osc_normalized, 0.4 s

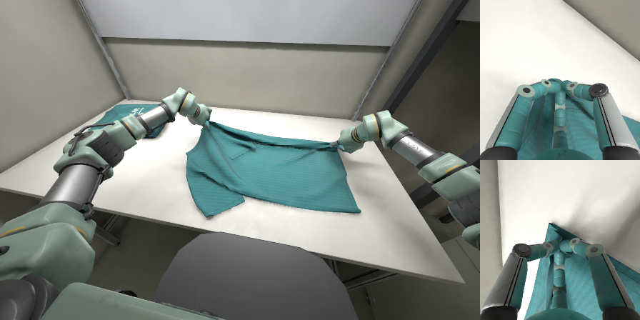R 733 -309 42, 61 0 -79, -78 21 -59, 2, tips 0 -10 143, 8 3 143, -8 4 143. L 754 306 84, 71 0 -71, 61 -50 61, 1, tips 0 10 143, 5 -4 142, -7 -4 142. Base. Camera 107 15 492, 70 14 -70, 19 -98 0

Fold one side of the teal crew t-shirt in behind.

[0.001, 0.000, -0.003, -0.009, 0.041, 0.000, 0.66, 0.000, 0.000, 0.000, 0.000, 0.000, 0.000, 0.000, 0.000, 0.000, 0.163, 0.024, -0.139, 0.000, 0.000, 0.000, 0.67, 0.000, 0.000, 0.000, 0.000, 0.000, 0.000, 0.000, 0.000, 0.000, 0.000, 0.000, 0.000]
